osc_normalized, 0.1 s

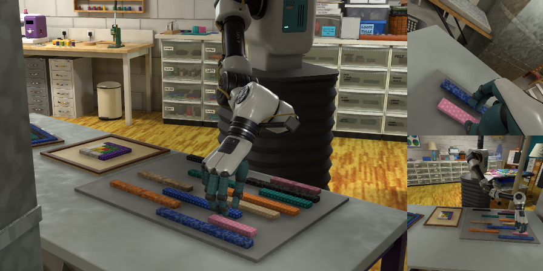R 582 -472 896, 1 -2 -100, 45 -89 2, 26, tips 15 26 124, 24 67 125, 6 67 125, -10 40 66, -22 39 60. Base. Camera 1450 -902 1316, -88 38 -27, 40 92 0

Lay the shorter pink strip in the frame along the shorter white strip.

[0.003, 0.002, -0.001, 0.000, 0.000, 0.000, 0.46, 0.000, 0.000, 0.000, 0.000, 0.000, 0.000, 0.000, 0.000, 0.000, 0.000, 0.000, 0.000, 0.000, 0.000, 0.000, 0.000, 0.000, 0.000]
